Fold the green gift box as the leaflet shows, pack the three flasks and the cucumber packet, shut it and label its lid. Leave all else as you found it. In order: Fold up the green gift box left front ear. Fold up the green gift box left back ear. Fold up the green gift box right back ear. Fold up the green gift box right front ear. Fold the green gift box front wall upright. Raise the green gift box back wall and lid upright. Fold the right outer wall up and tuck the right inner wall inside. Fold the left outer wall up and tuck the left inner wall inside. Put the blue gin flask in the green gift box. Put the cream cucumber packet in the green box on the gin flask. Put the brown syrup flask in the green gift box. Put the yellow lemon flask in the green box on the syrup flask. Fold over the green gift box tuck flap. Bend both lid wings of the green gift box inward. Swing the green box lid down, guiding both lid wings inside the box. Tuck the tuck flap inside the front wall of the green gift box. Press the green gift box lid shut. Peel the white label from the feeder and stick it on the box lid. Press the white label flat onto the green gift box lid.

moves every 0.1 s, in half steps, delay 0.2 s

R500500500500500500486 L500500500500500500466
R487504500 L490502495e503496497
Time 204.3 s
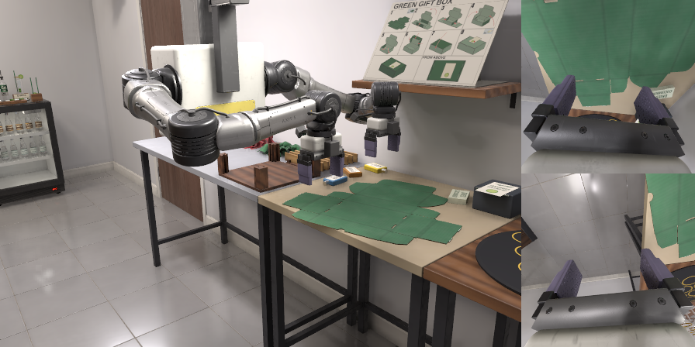C517 R538585521500600500581500559094e467547481 L594588592500600500581500559094e592565670

R466508499 L472504486e509492490
R438514498 L447508475e514494478
R412520496 L428514467e517498463
R399524496 L418516462e519506449
R398526496 L415516461e518516439
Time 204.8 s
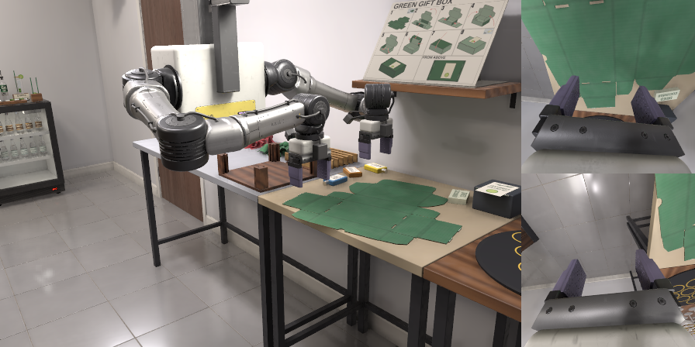C517 R528587521500600500581500559080e461548479 L586589588500600500581500559079e594564667

R400524498 L415514461e516516429
R400524498 L415514461e516514421
R398524496 L415514461e514514415
R398524496 L415516461e509512408
R413520498 L415516461e507508403
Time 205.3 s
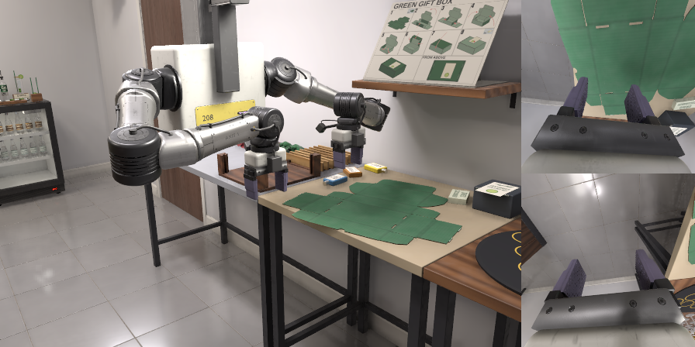C517 R501594520501600500581500559080e438553472 L563594578500600500581500559060e599568650

R434516499 L416514463e504502398
R462510500 L428512467e500498407
L447510474e497494427
R500500500 L470506485e498496456
L488502496
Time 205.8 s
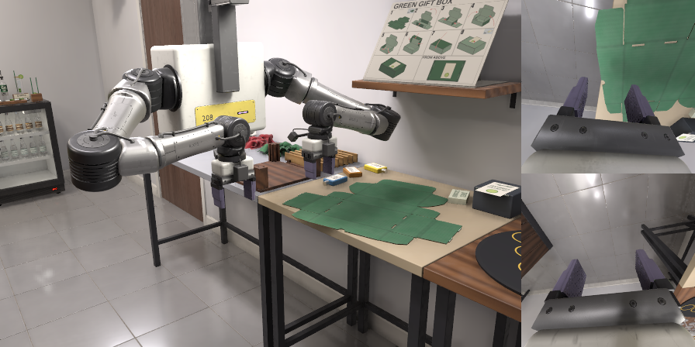C517 R482598520500600500581500559080e418555471 L541597568500600500581500559060e600569623

hold
R500500500
hold
hold
R500502500e501498502 Le499496503
Re499496503
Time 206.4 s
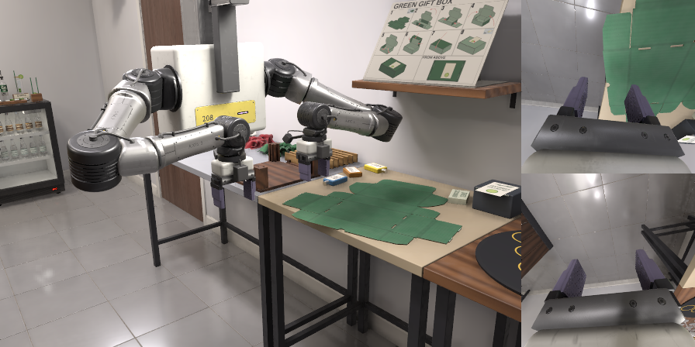C517 R483598520500600500581500559080e417555471 L538598567500600500581500559060e600569618

Re499494503 L500502500e498490507
Re497492503 Le496490508
Re497488505 Le495486510
Re497486505 Le495484510
Re496486506 Le495482510
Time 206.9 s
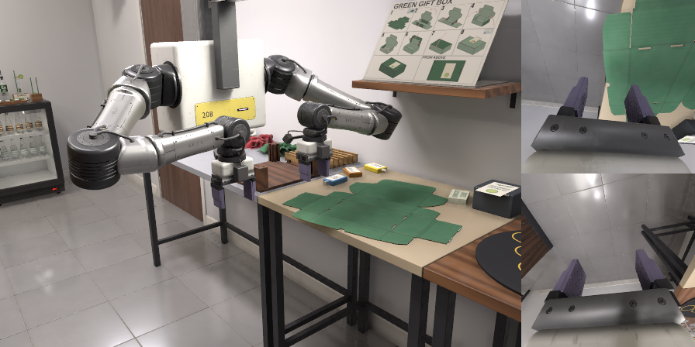C517 R483598520500600500581500559080e417553471 L538598567500600500581500559060e599567619

Re496484508 Le494480513
Re496480508 Le494476513
R500502500e496482508 Le494476513
Re496482508 Le493476511
Re496480508 Le493476511
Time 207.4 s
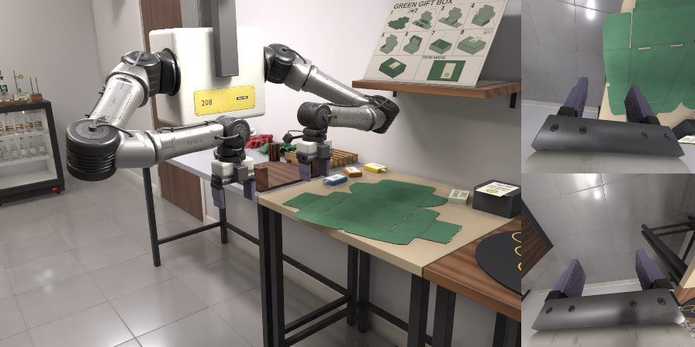C517 R483598520500600500581500559080e416549473 L538598567500600500581500559060e598562622

Re496480508 Le493474511
Re496480508 Le492474509
Re496480508 Le492474509
Re499478509 Le492474509
Re499478509 Le492474509
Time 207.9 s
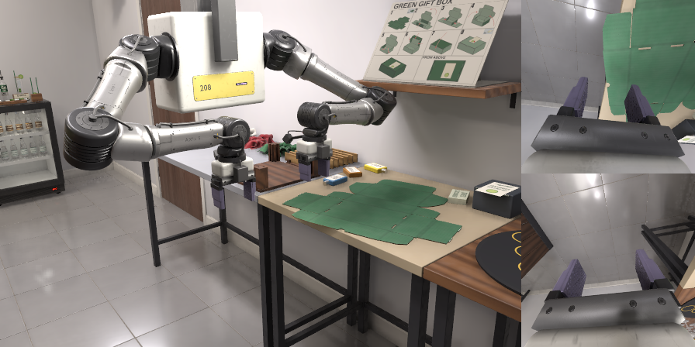C517 R483598520500600500581500559080e415542475 L538598567500600500581500559060e595553625

Re499478509 Le492474507
Re499478509 Le492472507
R500498500e499476509 Le491472505
Re501478508 Le493474504
Re500484506 L500498500e495480504
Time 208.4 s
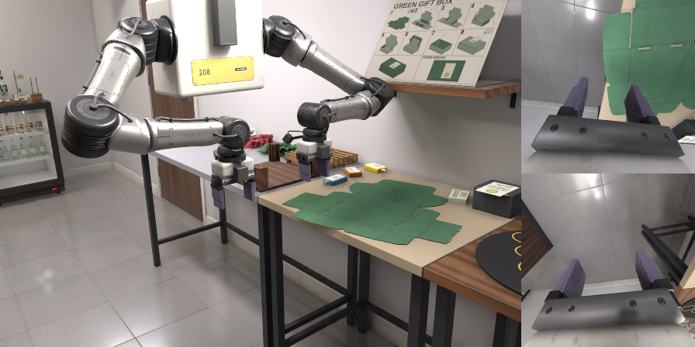C517 R483598520500600500581500559080e414537477 L538598567500600500581500559060e594548627

Re499488504 Le495486504
hold
R498498501e501494502 Le498494501
hold
hold
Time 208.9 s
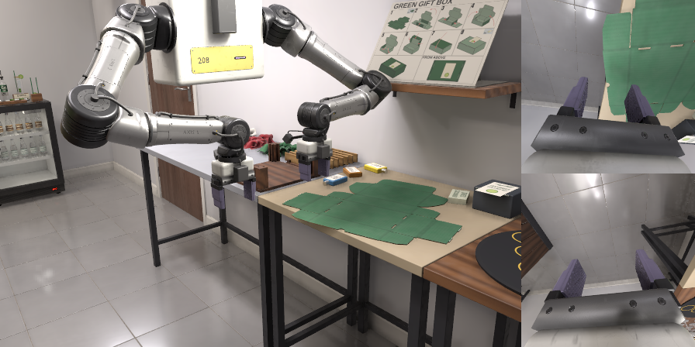C517 R483598520500600500581500559080e414533479 L538598567500600500581500559060e592543628

hold
hold
hold
Re497504503
Re485526518
R500500500e474546530
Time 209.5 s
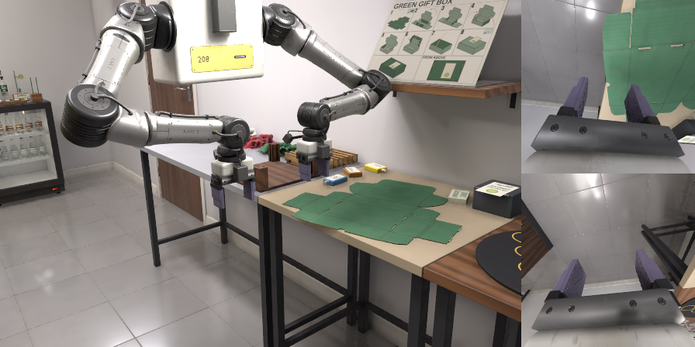C517 R483598520500600500581500559080e414533479 L538598567500600500581500559060e592542628

Re472554537
Re474552541
Re477550544
Re479550545
Re482552548
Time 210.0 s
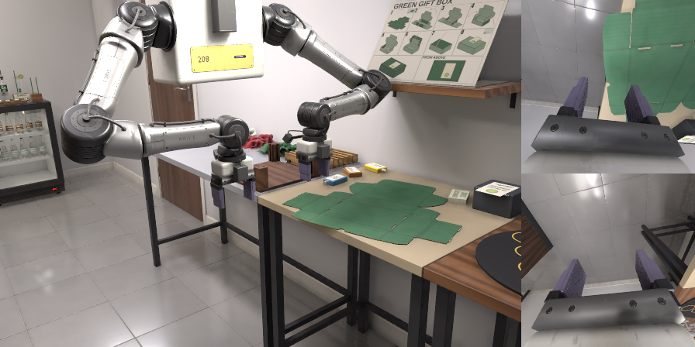C517 R483598520500600500581500559080e407546489 L538598567500600500581500559060e592542628

Re486550551
Re488548553
Re491546556
Re493544559
Re498532543
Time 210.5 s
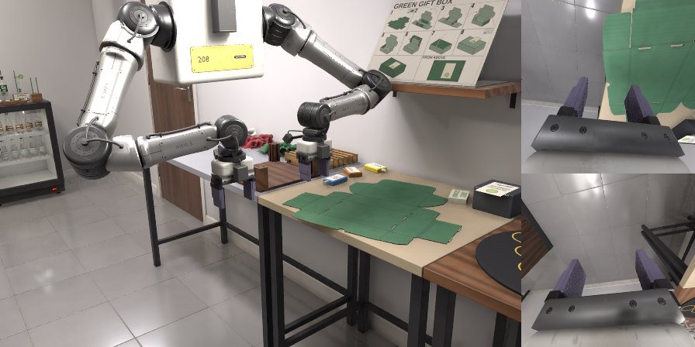C517 R483598520500600500581500559080e403557500 L538598567500600500581500559060e592542628

hold
hold
hold
hold
hold
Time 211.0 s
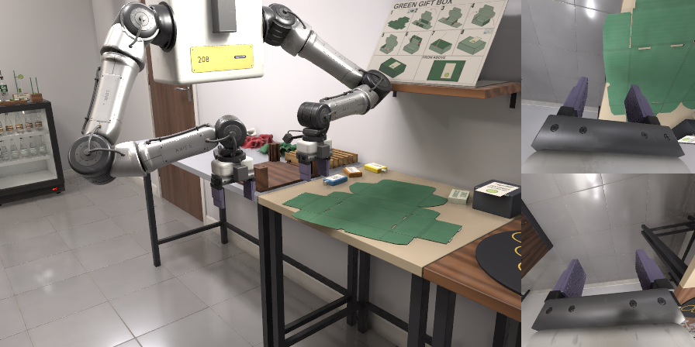C517 R483598520500600500581500559080e402564508 L538598567500600500581500559060e592542628

B500500498
B501500494
B501500489
B502500484
B502500478
B503500473
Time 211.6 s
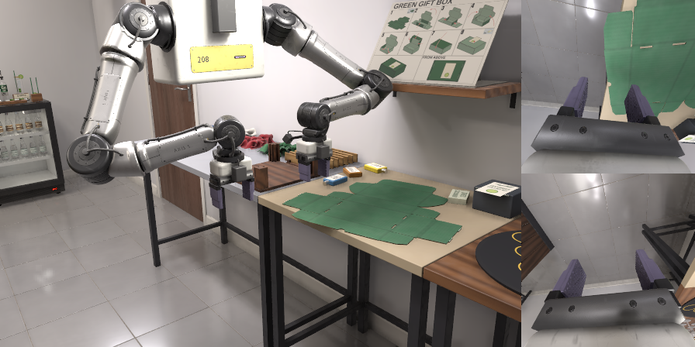C517 R481598519500600500582500557080e401564509 L538598565500600500582500557060e593542625

B503500469
B504501464
B505501459
B506500455
B506501450
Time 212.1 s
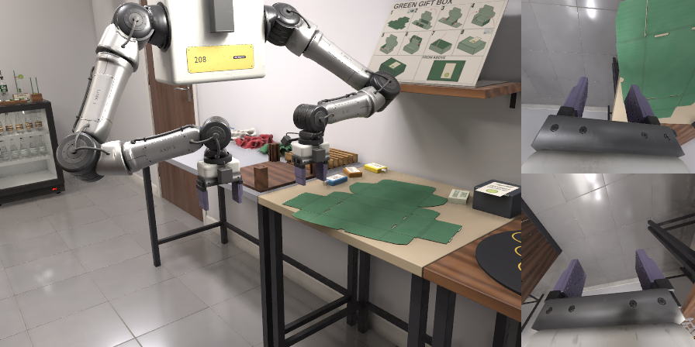C517 R473598517500600500588500548080e392564515 L534598556500600500588500548060e595542610

B507502446
B508502443
B509502439
B510503435
B511505432
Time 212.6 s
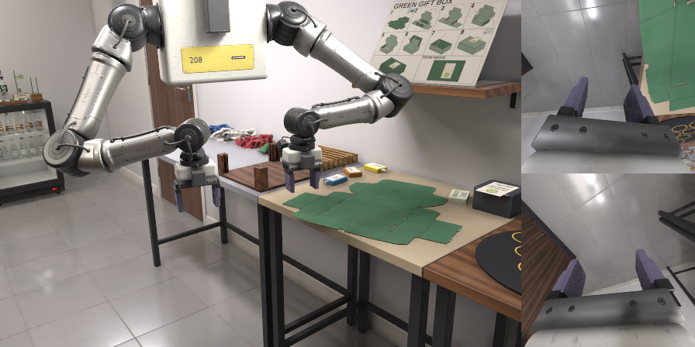C517 R459598513500600500595500530080e379564527 L526598540500600500595500531060e596542581

B511505429
B512506426
B512507424
B512508421
B512510419
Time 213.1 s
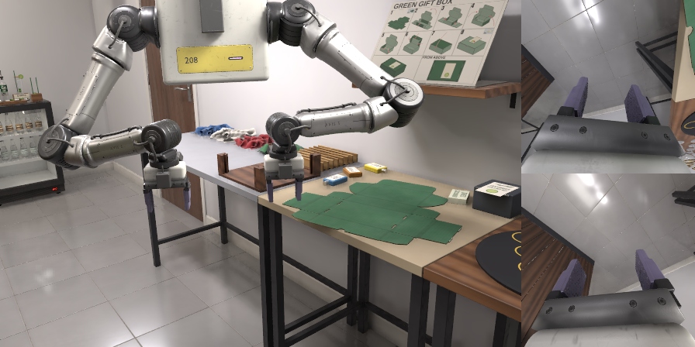C517 R440598513500600500600500504080e367564547 L512598521500600500600500505060e591542542

B513511418
B513512417
B512513416
B511514414
B510515414
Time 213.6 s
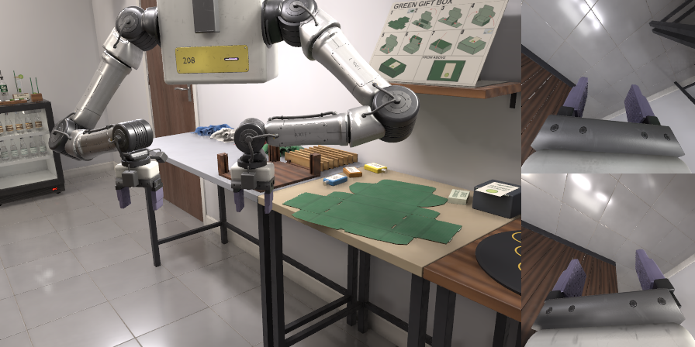C517 R422598518500600500597500474080e362564573 L493598504500600500597500474060e575542501

B509516414
B508516414
B507516415
B506517415
B505517416
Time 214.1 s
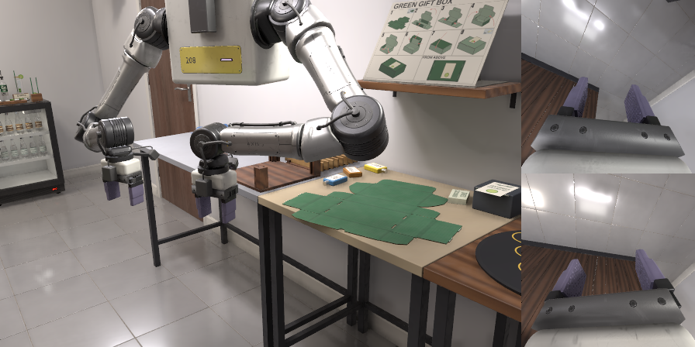C517 R409598531500600500583500444080e370564602 L472598494500600500583500444060e547542465

B504516418
B502515419
B501515421
B501514424
B500514426
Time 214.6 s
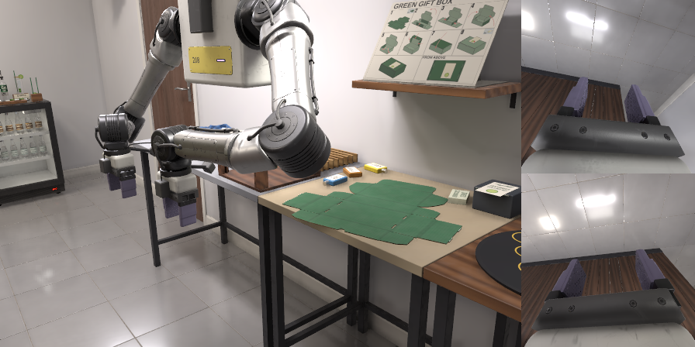C517 R402598548500600500561500421080e388564628 L451598494500600500561500421060e513542442

B498512429
B498511432
B498510435
B498509439
B498508443
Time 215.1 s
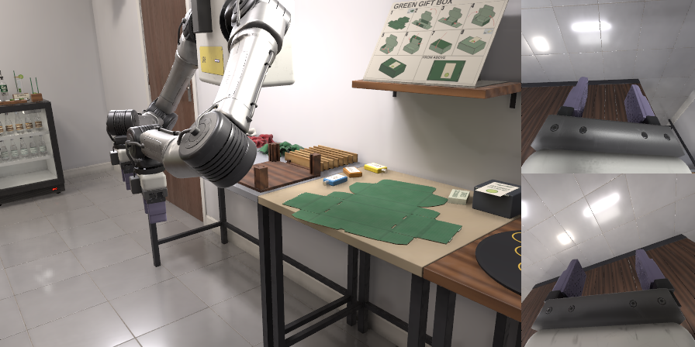C517 R404598567500600500537500407080e412564647 L435598501500600500537500407060e481542434

B497507447
B497506450
B498505455
B498505459
B498504464
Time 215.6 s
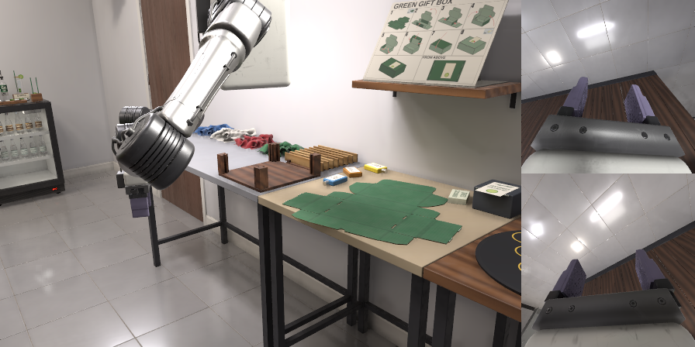C517 R409598582500600500515500401080e437564660 L425598512500600500515500401060e452542436

B498503469
B498502474
B499502479
B499502484
B499501489
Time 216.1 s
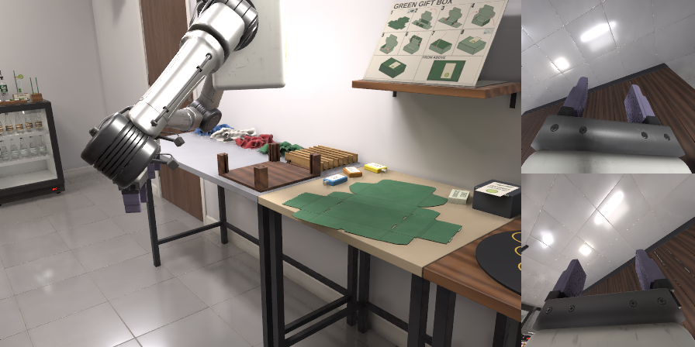C517 R413598590500600500503500400080e448564663 L420598518500600500503500400060e441542439

B500500493
hold
B500500496
B499501491
B499501485
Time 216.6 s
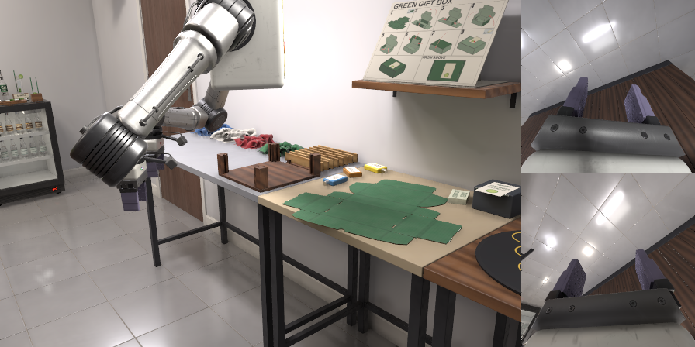C517 R414598593500600500499500400080e452564665 L419598521500600500499500400060e436542441

B499502481
B498502476
B498502471
B498503465
B497503461
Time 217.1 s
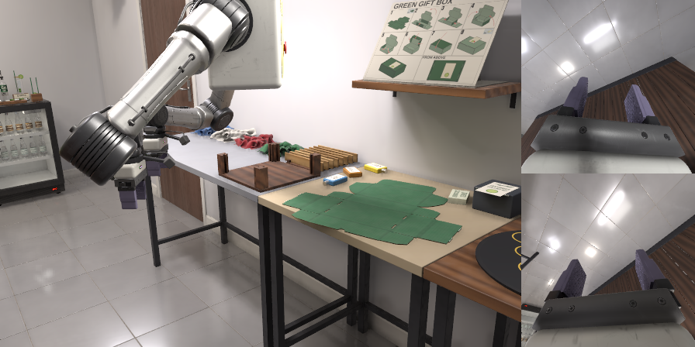C517 R417598597500600500493500400080e459564666 L417598524500600500494500400060e430542444

B496504457
B496504452
B495505448
B494505444
B493505440
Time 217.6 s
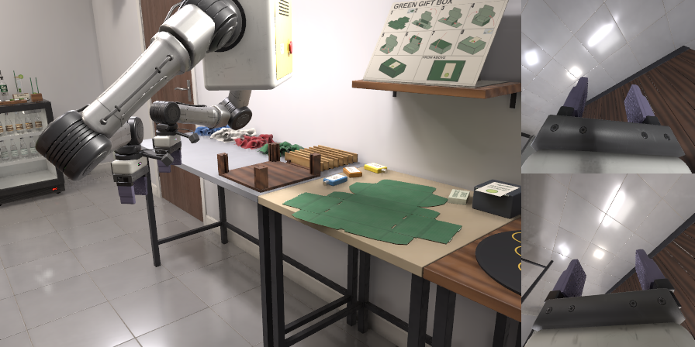C517 R425598606500600500478500402080e477564668 L414598534500600500478500402060e414542453

B493506436
B492506433
B490505431
B489506427
B488506425
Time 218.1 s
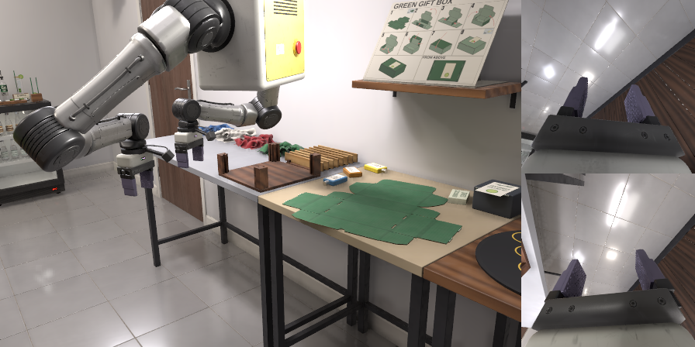C517 R441598618500600500456500410080e506564666 L414598550500600500456500410060e395542471

B486505422
B485505420
B484504418
B484503417
B483502416
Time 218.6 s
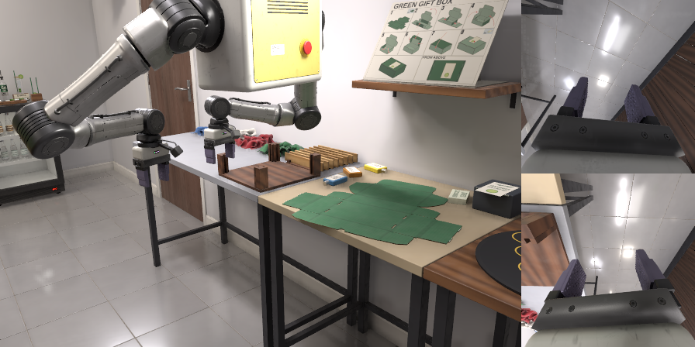C517 R467598626500600500432500427080e543564653 L421598569500600500432500426060e381542498

B482501415
B482500415
B482499414
B482498414
B483496415
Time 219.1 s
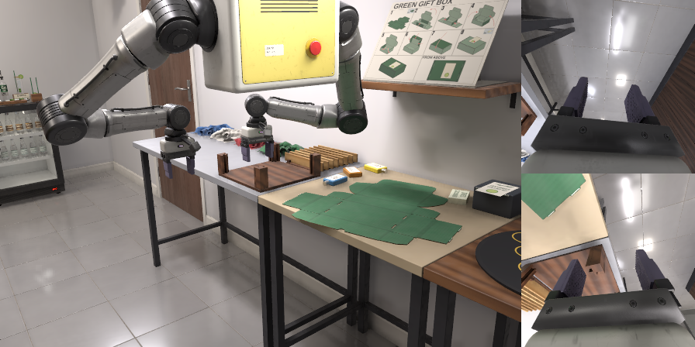C517 R499598625500600500412500452080e580564627 L438598586500600500412500452060e377542532

B483495415
B483495415
B484494417
B486492419
B487492421
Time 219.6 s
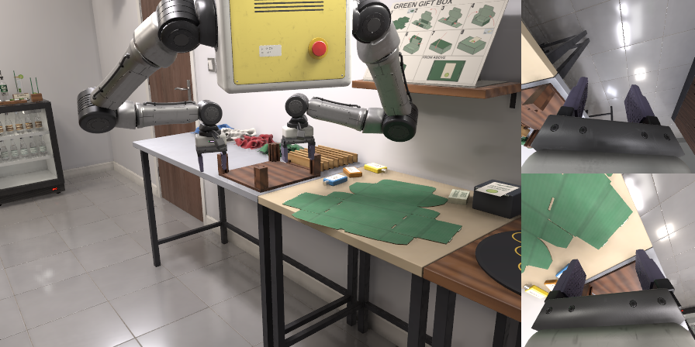C517 R533598616500600500402500483080e610564592 L462598599500600500402500482060e387542567

B487492423
B489492425
B490492428
B492492431
B493492434
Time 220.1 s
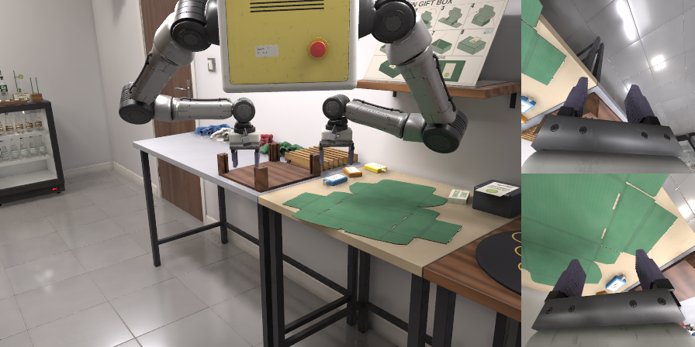C517 R562598600500600500401500513080e629564554 L489598604500600500401500512060e409542597

B493492437
B494492441
B496493445
B496494449
B496495453
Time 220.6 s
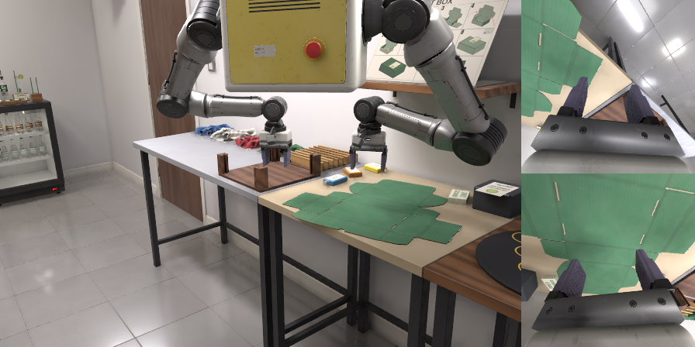C517 R583598583500600500407500536080e636564522 L514598605500600500407500536060e433542617

B498495458
B499496462
B498497467
B498497472
B499497477
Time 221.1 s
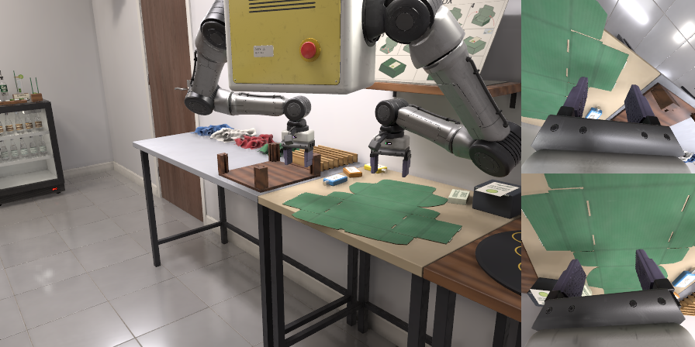C517 R596598568500600500415500553080e636564497 L532598603500600500415500553060e456542630

B500498482
B500499487
B499500492
hold
hold
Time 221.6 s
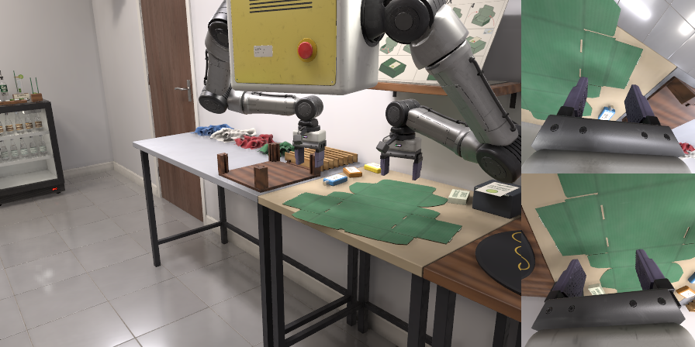C517 R600598562500600500419500559080e636564490 L538598601500600500419500559060e463542633

hold
hold
hold
hold
hold
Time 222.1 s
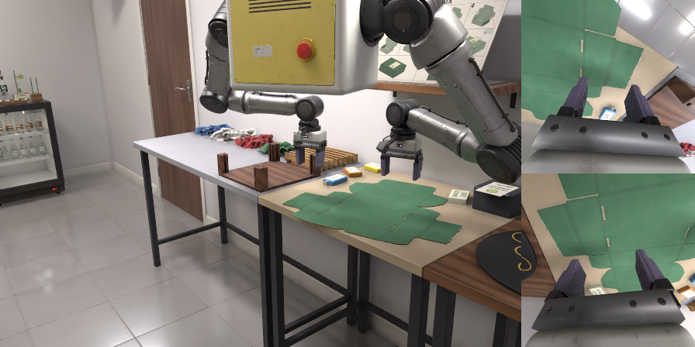C517 R600598562500600500419500559080e635564489 L538598601500600500419500559060e464542633

R494520508498500501500 L495516491
R489544518498502501500 L489532480499502498500
R482568529497504503500 L483552468497502497500
R479584537495504504500 L478564459497504497500
R475590540495504504500 L477570455496504495500
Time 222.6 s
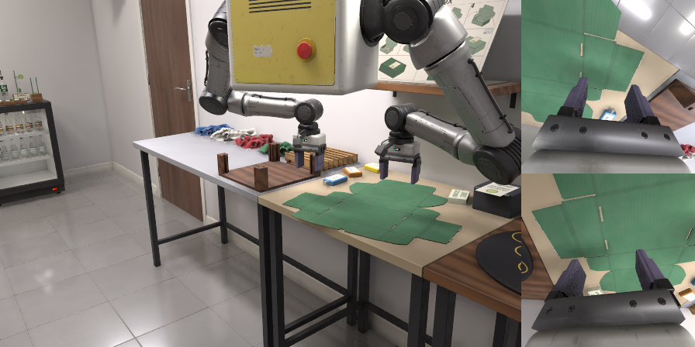C517 R599602564500600499420500560080e634565491 L537601599500600500420501560060e463544632

R477590539495504504500 L477572457498504494500
R484580527 L478572461499502496500
R492564515 L483568463497502497500e496522476
R499544504500500500500 L492560475
R501526502 L498550488
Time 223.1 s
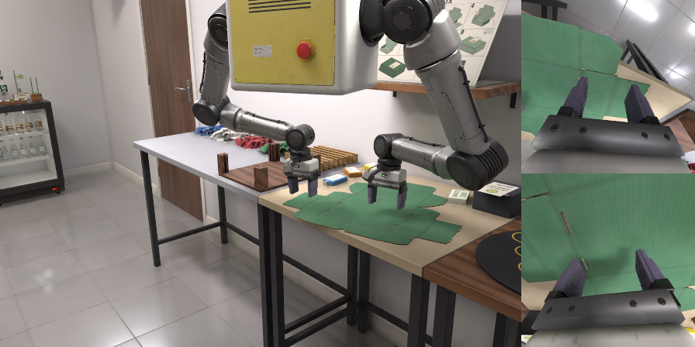C517 R593628574496600494422500562080e622572500 L531622587504600497422505562060e459553622

R497516499 L501536496
R497516497 L503524497
R496520495 L512512492
R496524493 L520504485
L516502486
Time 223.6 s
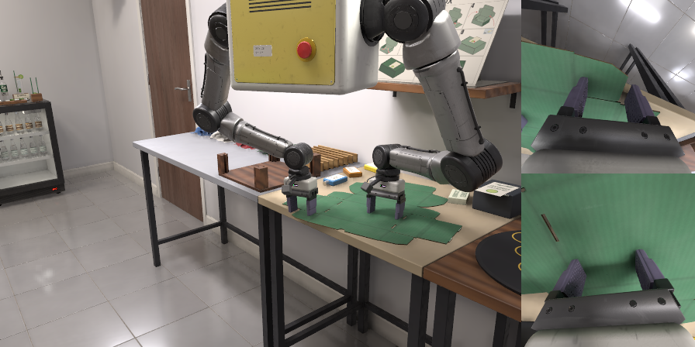C517 R593632574496600495422500563079e620572500 L531633584505600496422506562060e460556619

hold
L508502491
hold
L508500491
L509494490
L511484490
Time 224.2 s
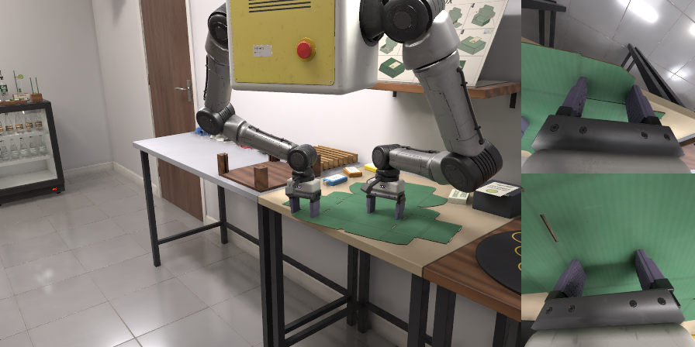C517 R593632574497600496422500563079e621572499 L532633582503600497422504562062e463558618

L515470487
L518458485
R494524494 L525454481496502493500e510494511
L524462484495502491500
L502496499495502491500
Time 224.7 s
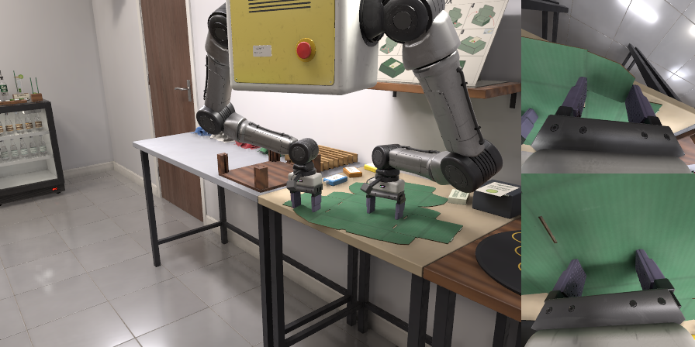C517 R593632574497600496422500562080e621572500 L534627581503600497422505562063e463558619

L479532518495502491500
L477546520496502493500
L487538511496500495500
L496522501496500495500
L499506498496500495500
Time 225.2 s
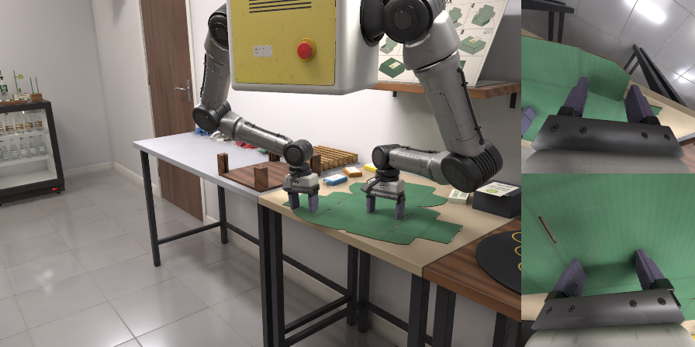C517 R593632574497600496422500562080e620572500 L532630583509599493422511562060e459555620

L504494494490500489500
L509488489482500479500
L507478489479500475500
L506466492481500475500
L511458488484500478500e480476515
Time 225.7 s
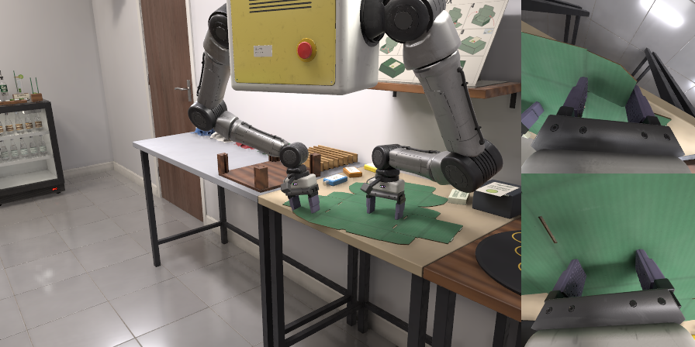C517 R593632574497600496422500562080e620572500 L534630582521596484425526560061e456554620

L517458482487502485500e494484513
L526462477494502496500e511504503
L535470471503500503500e532520496
L541484465508500510500e552534491
L544498462511500513500e566542484
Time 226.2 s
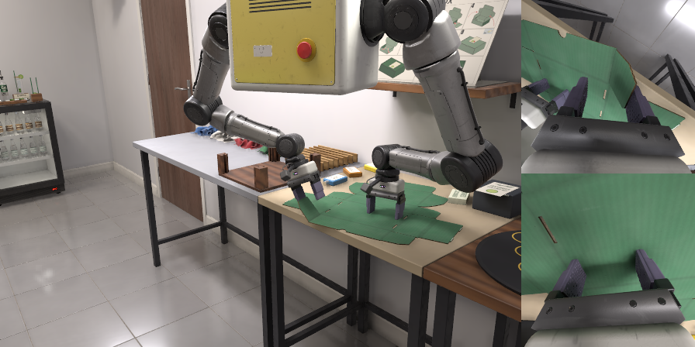C517 R593632574497600496422500562080e620572500 L539620578533591474429542557060e452550622

L542514463511500515500
L539526466514500516500
L532538470511500515500
L524544477508500512500
L513540487504500507500
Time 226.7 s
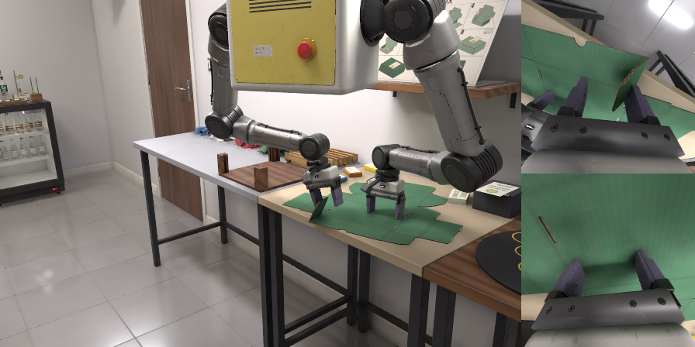C517 R593632574497600496422500562080e620572500 L551622568521597484425526561060e470561617

L503532495
L497518499
L496506501
L501488510501500502500
L510468524503500503500
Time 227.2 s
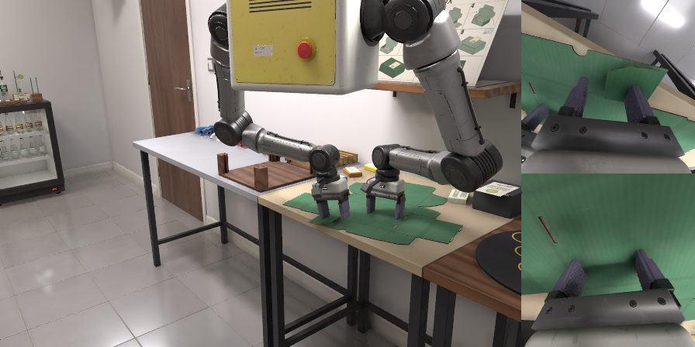C517 R593632574497600496422500562080e620572500 L554630566516598487424521561060e477566611

L525456551503500503500e525476536
L534456575504500505500e530468547
L525470595504500507500e518464547
L508488601504500507500e501464542
L497496604504500505500e492464539
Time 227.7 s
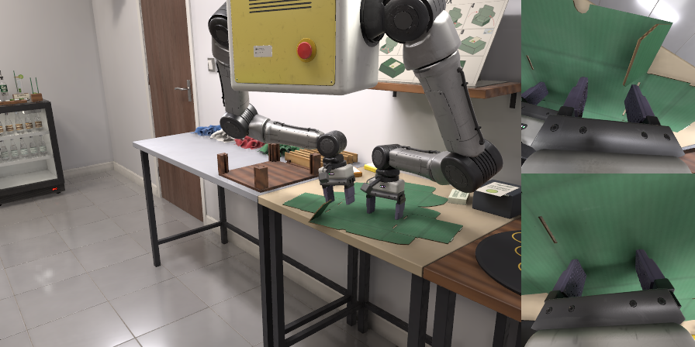C517 R593632574497600496422500562080e620572500 L560621578513599490423516562060e481562618

L493500604504500505500e489466535
L493504604504500505500e491468530
L495508605506500504500e498472526
L505516602506500504500e511478520
L510528594503500503500
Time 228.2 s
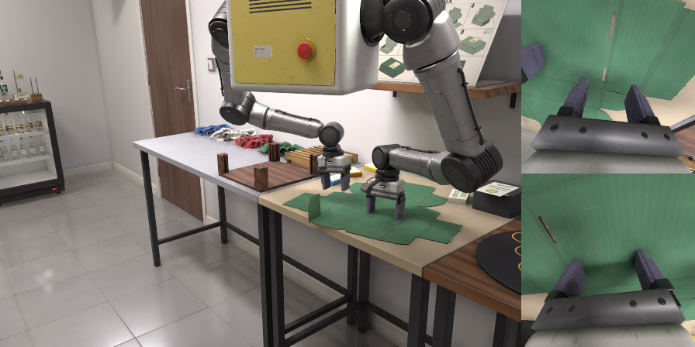C517 R593632574497600496422500562080e620572500 L560621607508600494422510562060e480552628

L512542566
L506552532501500502500
L503544508
L501528497
L509512489
